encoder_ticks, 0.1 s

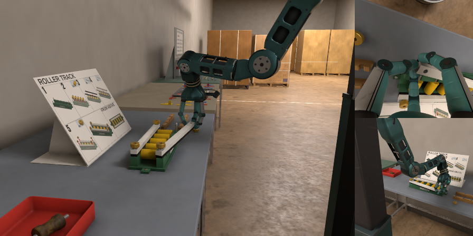R joints 23 20 78 -31 -95 -100, 441 -192 62, 2 16 -99, 31 94 16, 7, tips 0 1 144, 15 9 153, -15 8 152. Torso joints 826. Base. Camera 442 895 349, 5 -97 -23, -100 -5 0
2313,2272,2935,1694,962,914,7,0,1,144,15,9,153,-15,8,152,826,0,0,2048

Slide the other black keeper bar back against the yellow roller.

2294,2310,2905,1673,974,884,6,0,3,142,-15,-6,132,13,-7,132,826,0,0,2048
